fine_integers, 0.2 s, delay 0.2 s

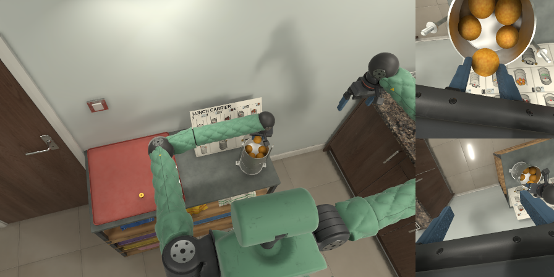R 473 -511 695, 0 0 -100, 0 100 0, 110. L 647 -257 248, 14 -5 -99, 29 96 0, 41. Base. Camera -71 227 1611, 49 -14 -86, -23 -97 3
47283,-51065,69460,0,31400,21,11000,64662,-25701,24782,4457,29619,-379,4087,0,0,0

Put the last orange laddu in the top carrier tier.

47304,-51034,69457,-3,31403,33,11000,64811,-25711,19515,4327,29650,-361,3889,0,3,2
